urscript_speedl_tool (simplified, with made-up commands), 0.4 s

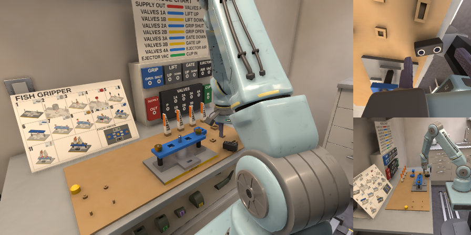R 160 336 643, 1 100 0, 86 -1 -51, 69. Base. Camera 410, -2 37 93, 100 6 0

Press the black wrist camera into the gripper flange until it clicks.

speedl(in_tool([-0.001, 0.003, 0.007, 0.00, 0.00, -0.01]), a=5)
rq_move(10)
set_base([0.000, 0.000, 0.000])
